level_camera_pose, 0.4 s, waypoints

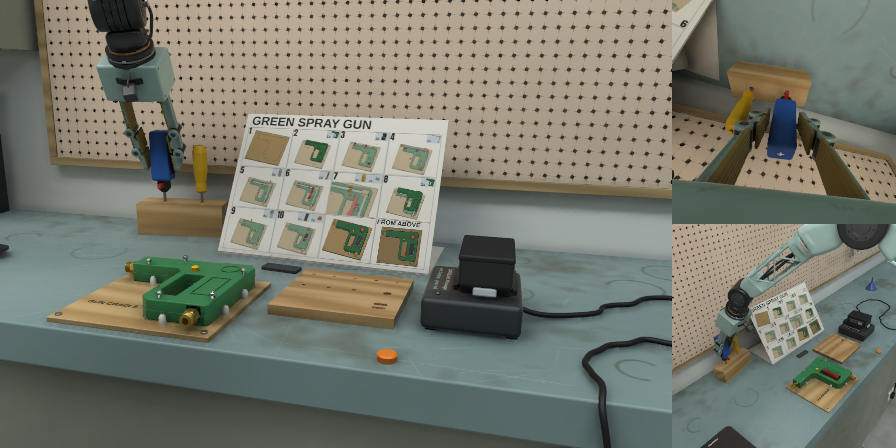R -378 180 1323, 4 87 49, -100 0 9, 55. Camera 349, 0 24 97, 100 -1 0
R406545581504587549400500509055

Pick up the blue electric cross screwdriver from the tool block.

R406547582504586550400500509055
